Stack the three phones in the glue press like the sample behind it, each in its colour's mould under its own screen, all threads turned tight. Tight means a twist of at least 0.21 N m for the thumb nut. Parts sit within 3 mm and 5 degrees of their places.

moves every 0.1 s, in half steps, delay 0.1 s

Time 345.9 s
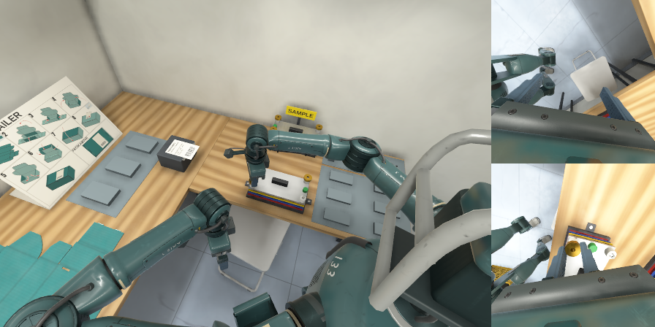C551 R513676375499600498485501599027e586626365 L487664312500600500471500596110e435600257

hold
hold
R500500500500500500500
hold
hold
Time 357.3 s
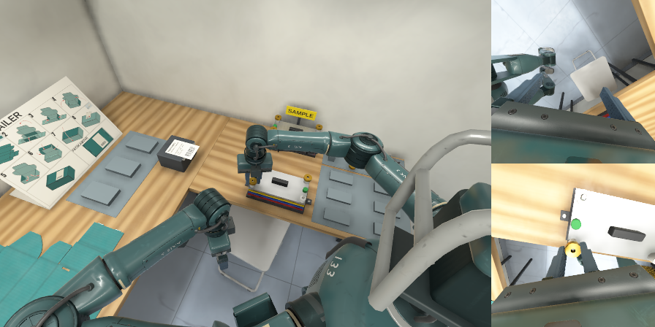C551 R512677375499600498600501496027e586622365 L487664312500600500471500596110e435601257

R499500497498614499500
R499500497498614499500
R499500497498614499500
R499500497498614499500
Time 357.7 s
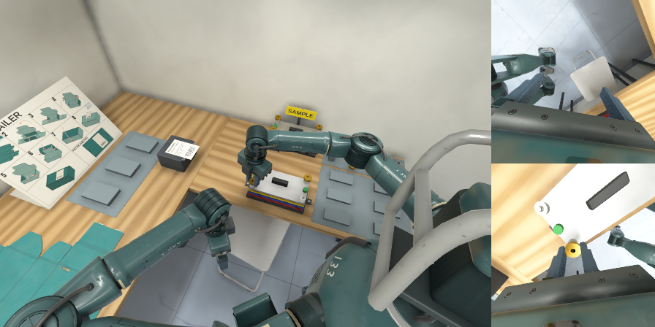C551 R512677375499600498565499424027e586622365 L486664312500600500471500596110e435601257

R499500497498614499500
R499500497496614498500
R499500497496614498500
R499500497498614499500
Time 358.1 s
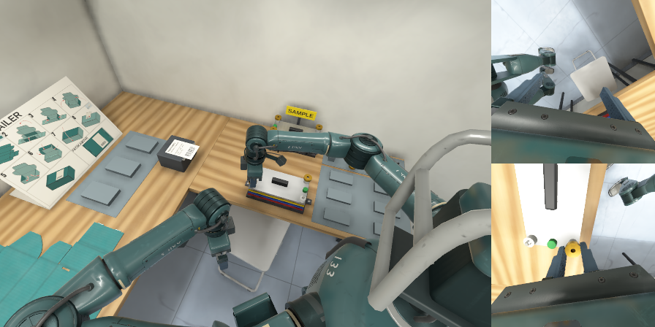C551 R512677375499600498489498401027e586623365 L486664312500600500471500596110e435601257

R499500497498614499500
R499500497498614499500
R500500496498614499500
R500500496498612499500
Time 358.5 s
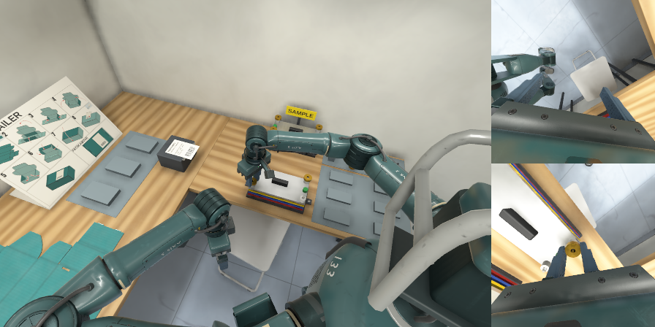C551 R512677375499600498419498441027e586623365 L487664312500600500471500596110e435601257

R498500495498612499500
R498500495497614501500
R498500495497614501500
R498500495497614501500
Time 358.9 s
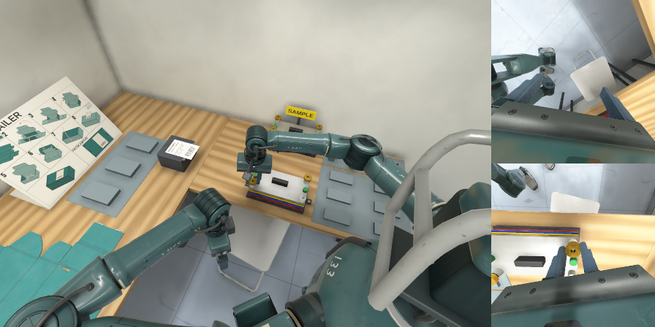C551 R512677375499600499400499508027e586624365 L487664312500600500471500596110e435601257

R497500496497614501500
R497500496497614501500
R497500496497612501500
R497500496497606501500
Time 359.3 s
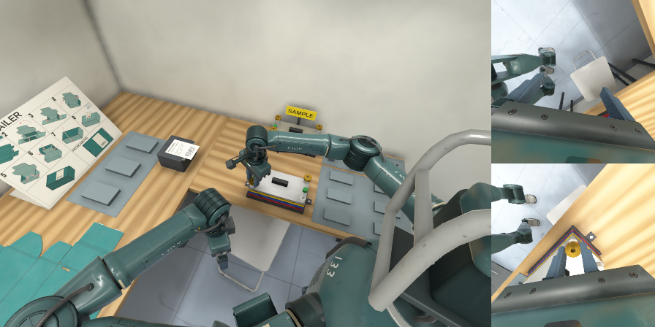C551 R512677375499600498439501579027e586625365 L487664312500600500471500596110e435601257

R497500496497568501500
R497500496497526501500
R497500496497504501500
hold
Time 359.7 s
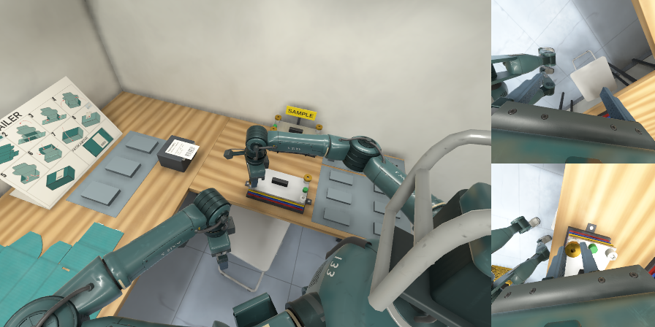C551 R512677375499600498485501599027e586625365 L487664312500600500471500596110e435601257

R497500496497492501511
R497500496497454501500
R497500496499412502500
R500500500500390500500
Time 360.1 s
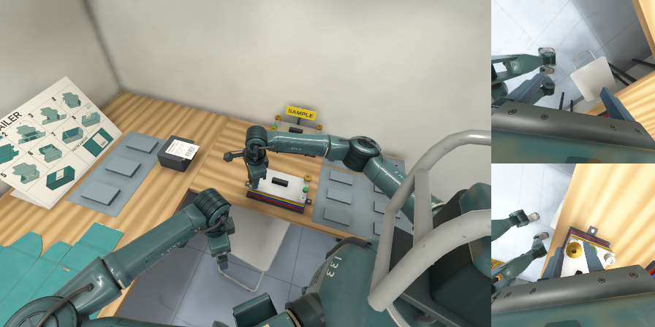C551 R512677375499600498464502593038e586625365 L486664312500600500471500596110e435601256

R502500501500386500500
R500500500500386500500
R500500500501386503500
R500500500501386503500
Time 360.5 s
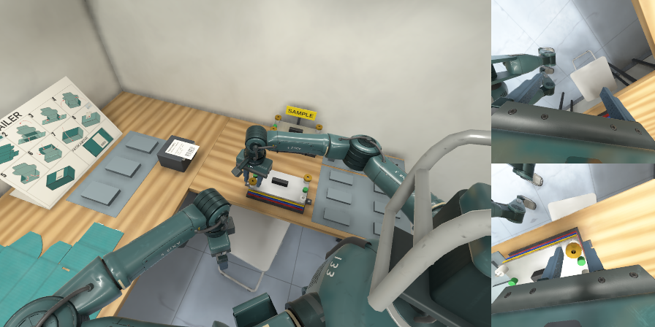C551 R512677375499600497407500538038e586624365 L486664312500600500471500596110e435601256

R500500500500386500500
R499500502500386500500
R499500502502386501500
R500500500501386503500
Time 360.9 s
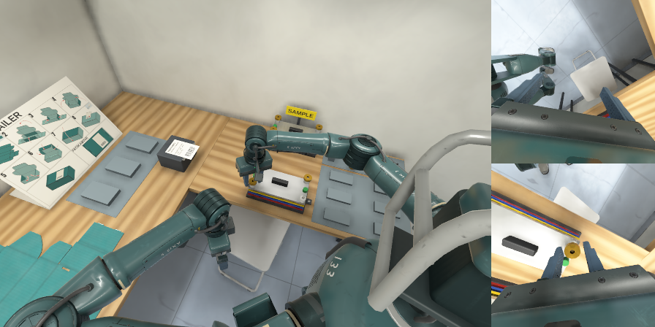C551 R512677375499600497406498467038e586623365 L486664312500600500471500596110e435601257

R500500500500386500500
R500500500500386500500
R500500500501386503500e502506501
R501500498501386503500
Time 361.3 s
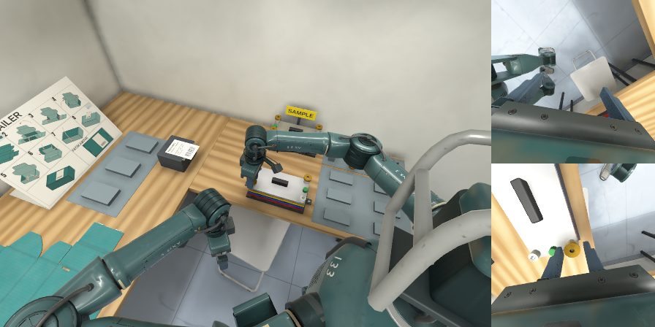C551 R512677375499600497470497405038e586622365 L486664312500600500471500596110e435601257

R502500501500386500500
R500500500500386500500
R500500500500386500500
R500500500501386503500
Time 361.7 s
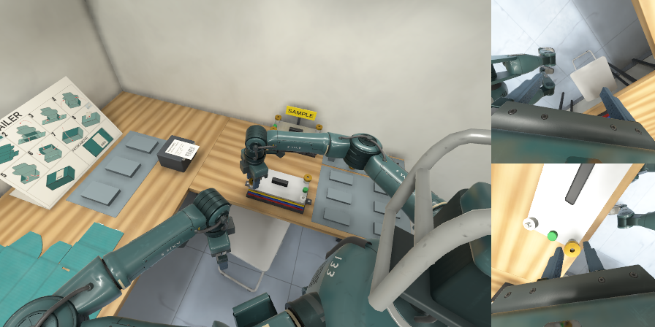C551 R512677375499600497549498413038e586623365 L486664312500600500471500596110e435600257

R500500500501386503500
R500500500500386500500
R500500500500386500500
R500500500500386500500
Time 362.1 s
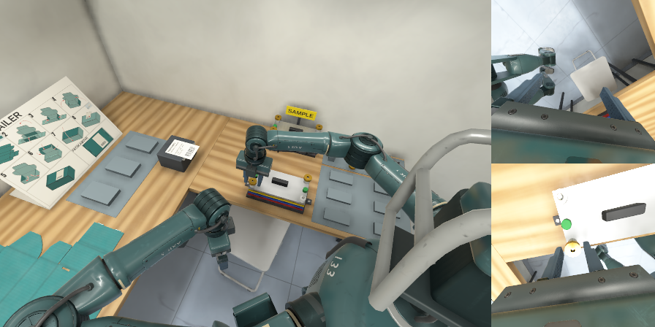C551 R512677375499600497597500477038e586622365 L486664312500600500471500596110e435600257

R500500500501386503500
R500500500501386503500
R500500500500386500500
R500500500500386500500
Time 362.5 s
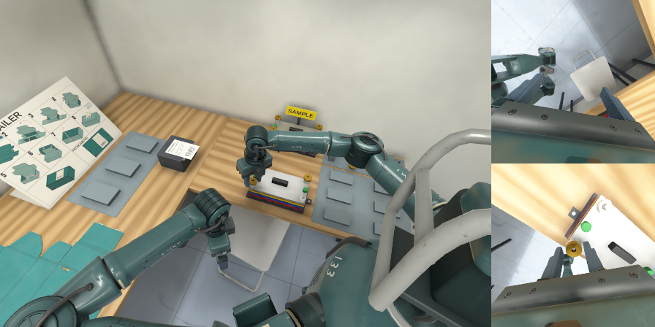C551 R512677375499600497583503556038e586622365 L486664312500600500471500596110e435600257

R500500500502394501500
R500500500502432501500
R500500500500474500500
hold
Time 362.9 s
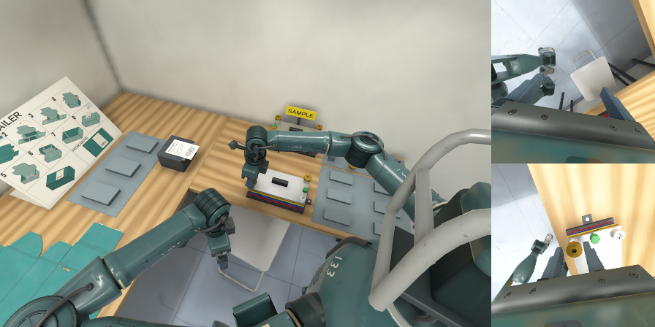C551 R512677375499600498536503593038e586621365 L487664312500600500471500596110e435600257

hold
R500500500500546500482
R500500500500592500500
R500500500498612499500
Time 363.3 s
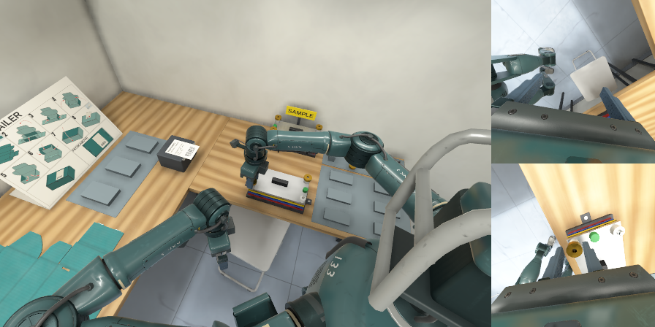C551 R512677375499600497546503589036e586621365 L486664312500600500471500596110e435600257

R497500496498614499500
R499500497498614499500
R499500497498614499492
R497500496498614499500
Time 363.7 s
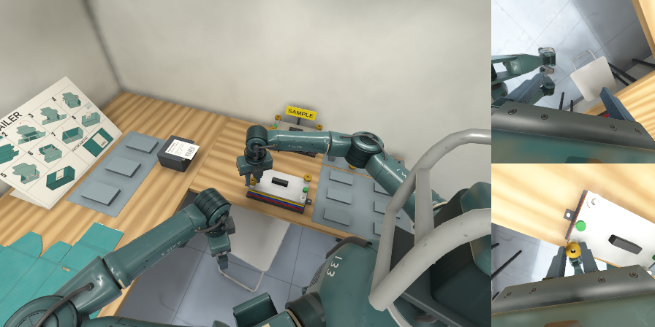C551 R512677375499600498599502517027e586621365 L487664312500600500471500596110e435600257

R497500496498614499500
R497500496498614499500
R497500496498614499500
R497500496496614498500
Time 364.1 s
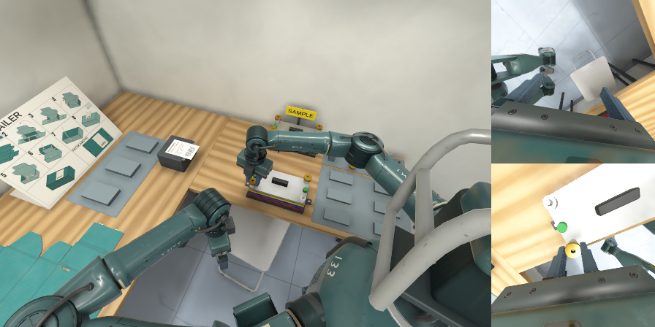C551 R512677375499600498585500448027e586622365 L487664312500600500471500596110e435600257

R497500496496614498500
R497500496498614499500
R497500496497614501500
R497500496497614501500e498514499
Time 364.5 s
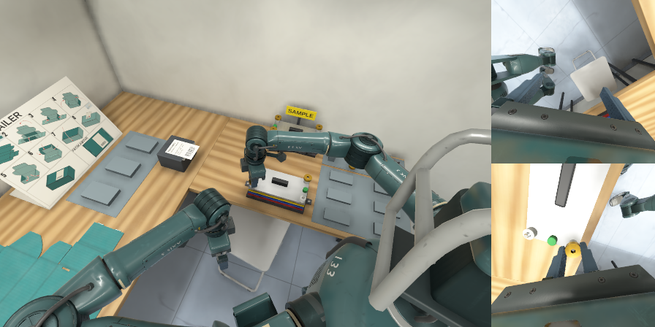C551 R512677375499600498520499402027e586622365 L487664312500600500471500596110e435600257

R497500496497614501500
R497500496497614501500
R497500496497614501500
R497500496497614501500
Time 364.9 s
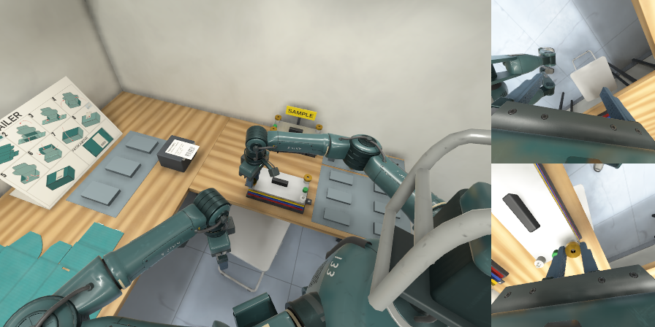C551 R512677375499600498441498419027e586624365 L486664312500600500471500596110e435600257

R497500496497614501500
R497500496497614501500
R497500496497614501500
R497500496497614501500
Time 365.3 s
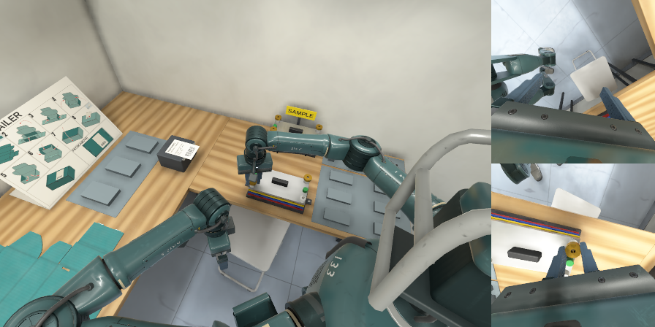C551 R512677375499600498401499488027e586625365 L486664312500600500471500596110e435600257

R497500496497614501500
R497500496497614501500
R497500496497614501500
R497500496497614501500
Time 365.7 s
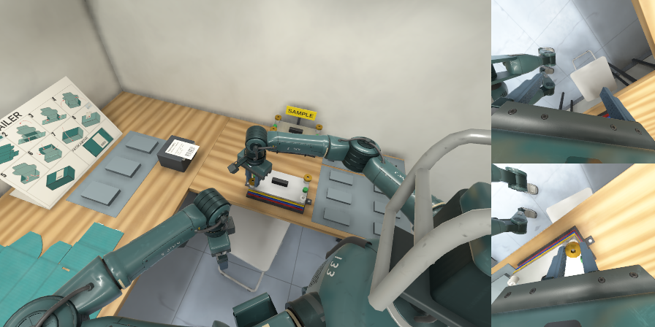C551 R512677375499600498431501572027e586626365 L487664312500600500471500596110e435600257

R497500496497606501500
R497500496497568501500
R497500496497526501500
hold
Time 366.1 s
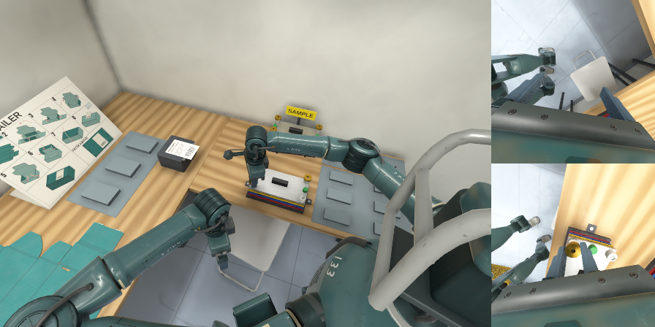C551 R512677375499600498484502599027e586627365 L487664312500600500471500596110e435600257

hold
R497500496497454501511
R497500496499408502500
R499500497499386502500
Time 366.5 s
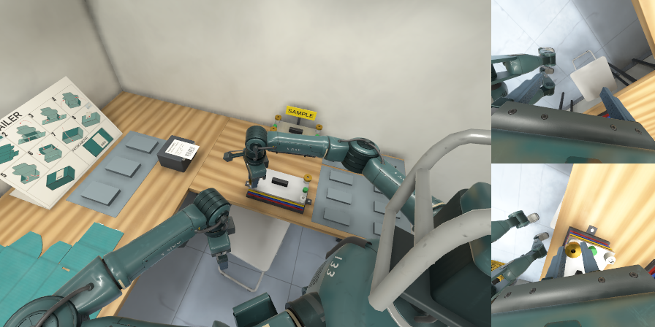C551 R512677375499600498465502594033e586626365 L487664312500600500471500596110e435600257

R502500501499386502500
R502500501500386500500
R500500500500386500500
R498500499500386500500
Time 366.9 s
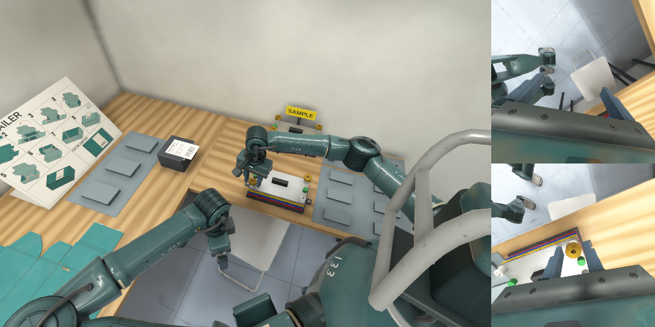C551 R512677375499600498412500547038e586625365 L486664312500600500471500596110e435600257

R500500500501386503500
R500500500501386503500
R500500500500386500500
R500500500500386500500
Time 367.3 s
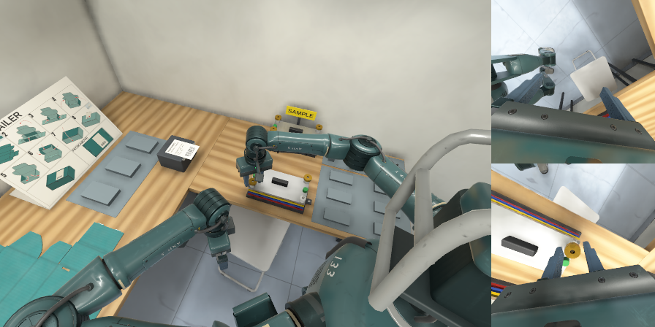C551 R512677375499600497409498458038e586624365 L487664312500600500471500596110e435600257

R500500500502386501500
R500500500501386503500
R500500500499386502500
R500500500500386500500
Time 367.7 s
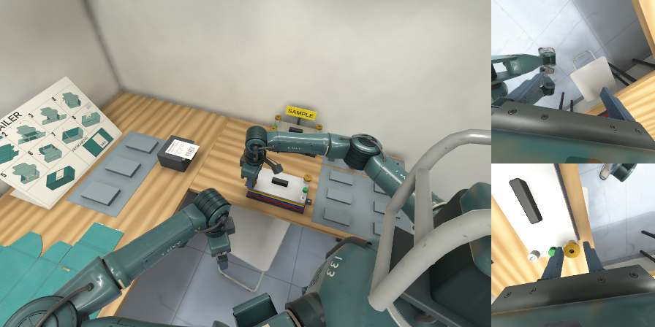C551 R512677375499600498460497408038e586623365 L486664312500600500471500596110e435600257

R500500500502386501500
R500500500502386501500
R500500500499386502500
R500500500499386502500
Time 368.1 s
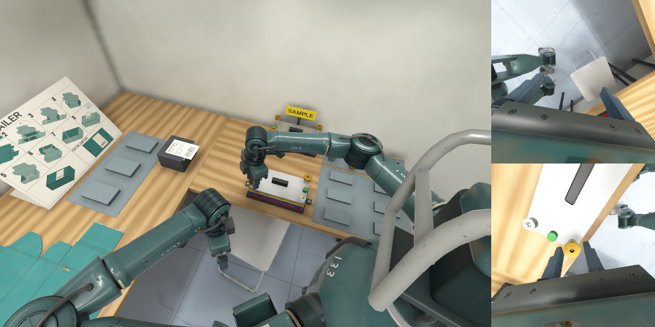C551 R512677375499600498540498408038e586622365 L486664312500600500471500596110e435600257

R500500500500388500500
R500500500502386501500
R500500500502386501500
R500500500500386500500
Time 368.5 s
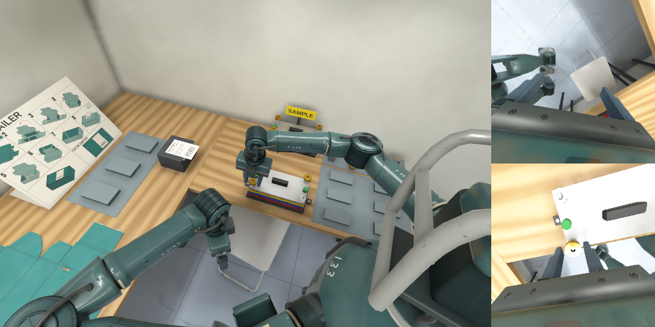C551 R512677375499600498594500467038e586622365 L486664312500600500471500596110e435600257

R500500500500386500500
R500500500500386500500
R502500501499386502500
R500500500499386502500
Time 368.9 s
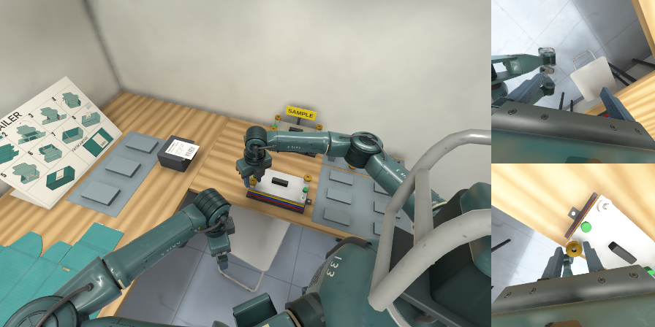C551 R512677375499600498588502547038e586621365 L486664312500600500471500596110e435600257

R500500500502394501500
R500500500502432501500
R500498500500474500500
hold
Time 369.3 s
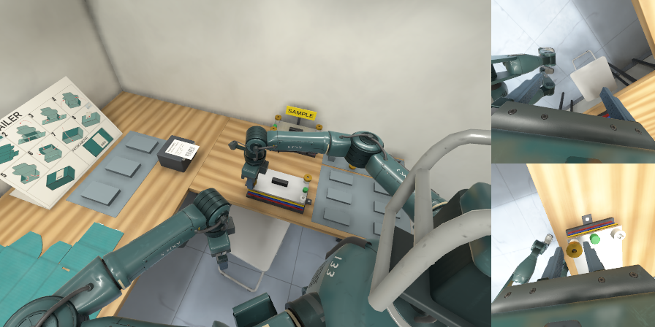C551 R512677375499600498537503593038e586621365 L486664312500600500471500596110e435600257

R500500500500500500500
R500500500500506500482
R500500500500544500500
R500500500500584500500
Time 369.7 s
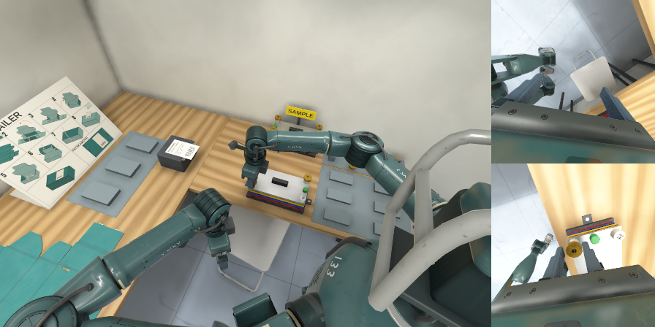C551 R512677375499600498541503591031e586621365 L486664312500600500471500596110e435600257

R497500496498602499500
R499500497498608499500
R497500496498608499492e496512498
R497500496498608499500
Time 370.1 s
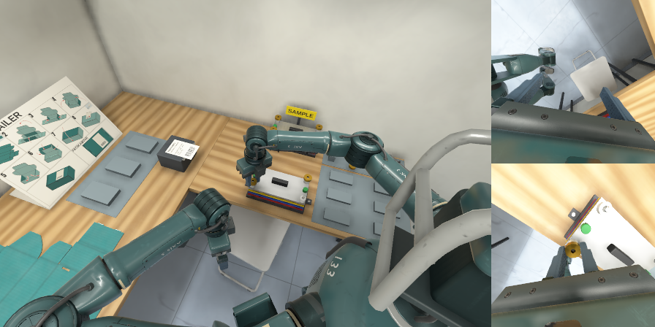C551 R512677375499600498591502541027e586621365 L487664312500600500471500596110e435600257

R497500496498608499500
R497500496498608499500
R497500496498608499500
R497500496498608499500
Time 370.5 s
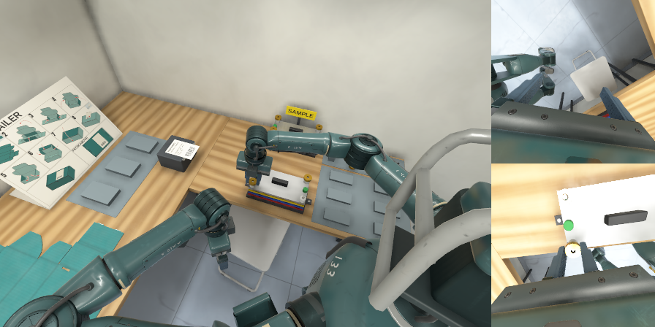C551 R512677375499600498597501475027e586623365 L487664312500600500471500596110e435600257

R497500496498610499500
R497500496498610499500
R497500496498608499500
R497500496498608499500
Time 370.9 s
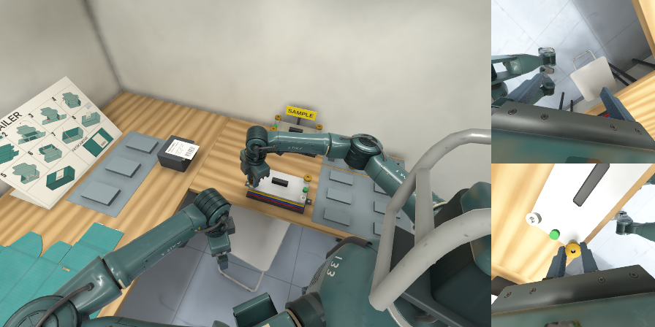C551 R512677375499600498543499410027e586623365 L487664312500600500471500596110e435600257

R497500496496608498500
R497500496496608500500
R497500496497610501500
R497500496497610501500
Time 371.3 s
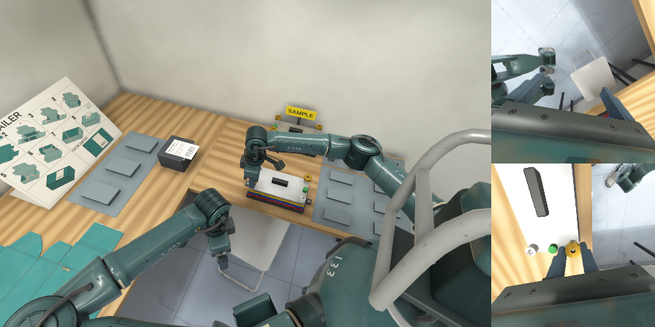C551 R512677375499600498468498405027e586624365 L486664312500600500471500596110e435600257

R497500496497610501500
R497500496497606501500
R497500496497592501500
R497500496497576501500
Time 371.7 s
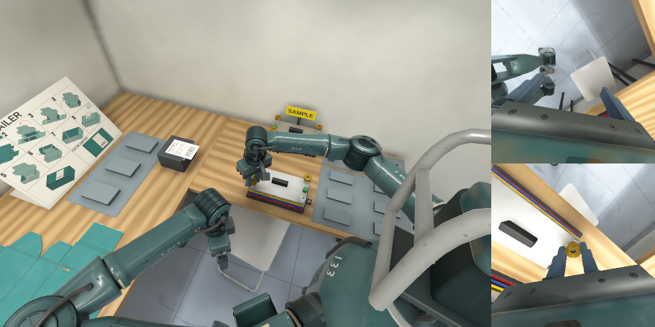C551 R512678375499600498416499447027e586625365 L486664312500600500471500596110e435600257

R497500496497568501500
R497500496497566501500
R497500496497566501500
R497500496497566501500
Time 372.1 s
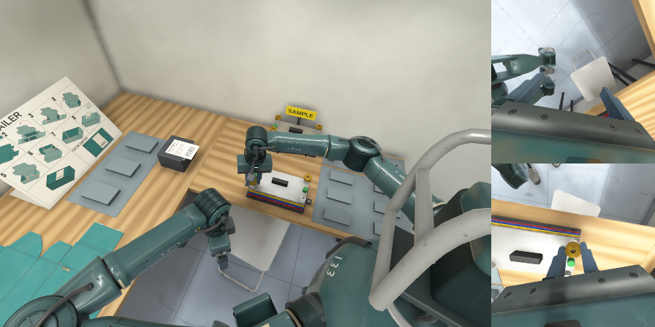C551 R512678375499600498400499501027e586625365 L487664312500600500471500596110e435600257

R497500496498566499500
R497500496498566499500
R497500496498566499500
R500500500500498500500
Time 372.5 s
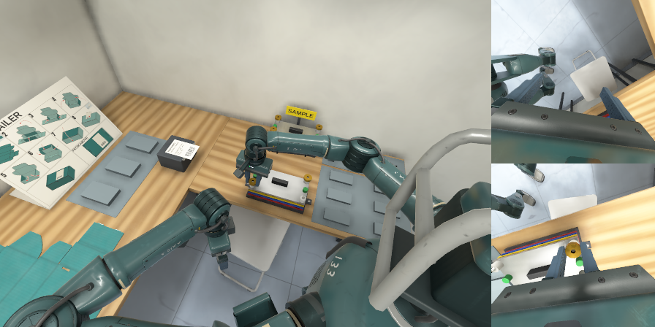C551 R512678375499600498410501544028e586626365 L487664312500600500471500596110e435600257

hold
hold
hold
hold
R501500503500516500500
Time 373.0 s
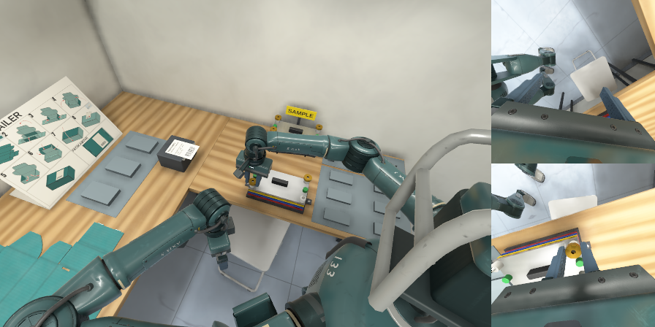C551 R512678375499600497408500539028e586626365 L486664312500600500471500596110e435600257

R501500503500532500500
R501500503500526500500
R501500503500512500500
hold
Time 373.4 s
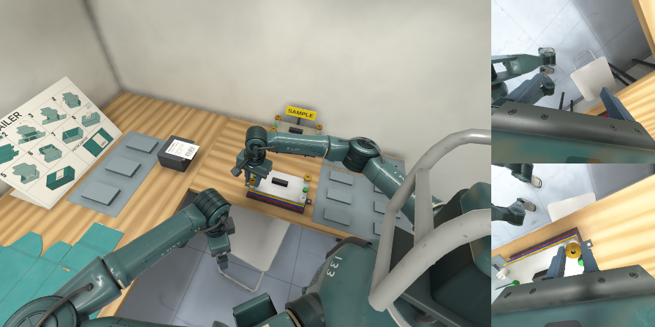C551 R512678375499600497414501550028e586626365 L486664312500600500471500596110e435600257

hold
R502500501501504498510
hold
hold
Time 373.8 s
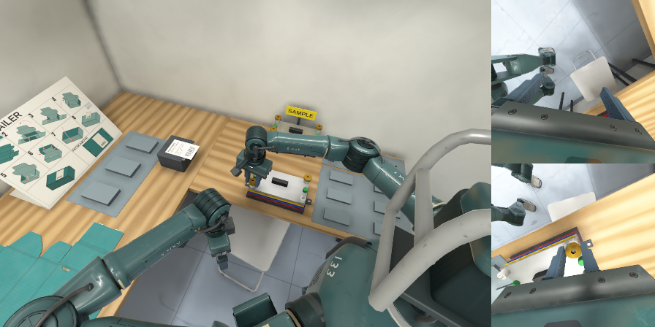C551 R512678375500600498414501551033e586626365 L486664312500600500471500596110e435600257

R498500499
hold
hold
hold
R502476501499456502500
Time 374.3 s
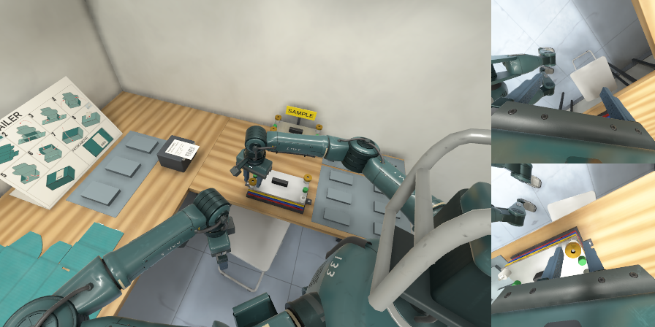C551 R512678375500600498415501552038e585626365 L486664312500600500471500596110e435600257

R505454503501412503500
R520446510502392501500
R539456520500390500500
R565476536500388500500
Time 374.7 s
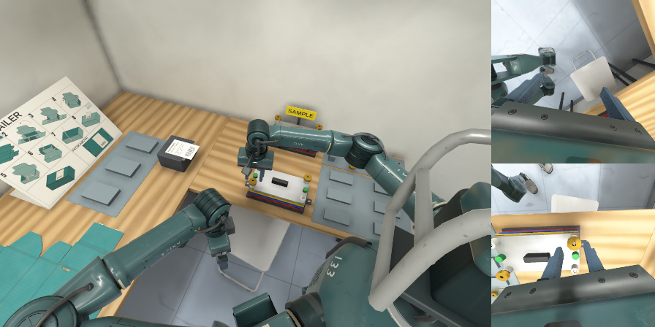C551 R514670376499600498400499505038e587621366 L486664312500600500471500596110e435600257

R585498549500388500500
R596510554500388500500
R596514554500388500500
R596516554500388500500
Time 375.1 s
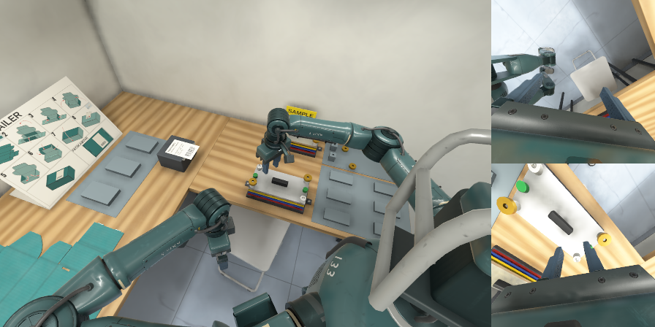C551 R528668383499600498421498439038e603620370 L486664312500600500471500596110e435600257

R596516554498388499500
R597516552498388499500
R597516552500390500500
R597516552500390500500
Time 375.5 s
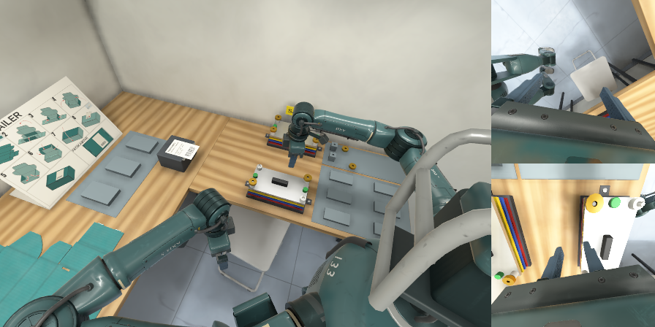C551 R550671396499600498499497400038e620621371 L486664312500600500471500596110e435600256

R596516554500388500500
R594514553500388500500
R594514553500388500500
R595514552500390500500
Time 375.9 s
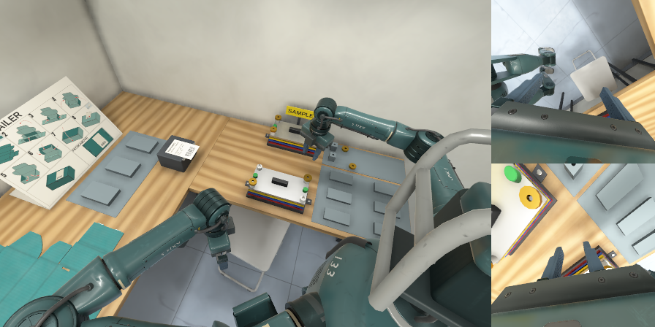C551 R571674406499600498571499429038e634622369 L486664312500600500471500596110e435600257

R593516551500392500500
R590516549498394499500
R591514550498396499500
R591514550500426500500
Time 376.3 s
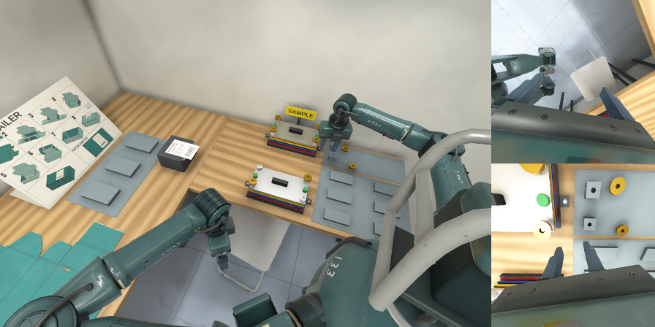C551 R590678417499600498600501499038e643623366 L487664312500600500471500596110e435600257

R595516552500468500500
R593522551500492500500
R587528550
R560536536510500503500
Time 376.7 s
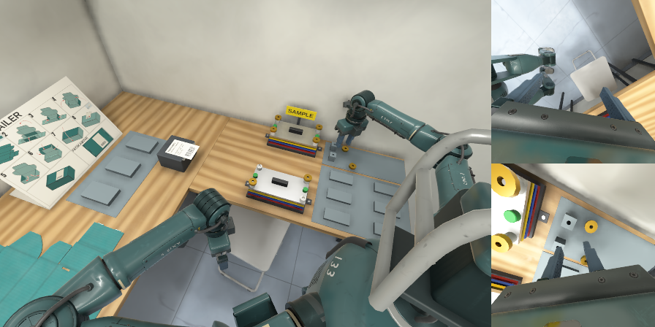C551 R610681428499600498595502532038e647624365 L486664312500600500471500596110e435600257

R526538523521500507500
R505532512528500510500
R499522511532500512500
R498516508528500510500
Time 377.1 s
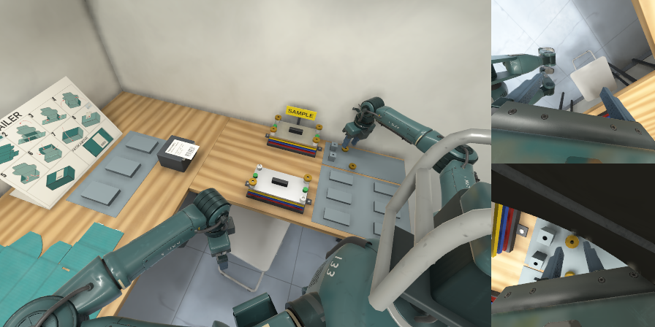C551 R618688433496600507595502532038e653626361 L486664312500600500471500596110e435600257

R499512506520500508500
R498506504512500504500
hold
R497500501502500501500
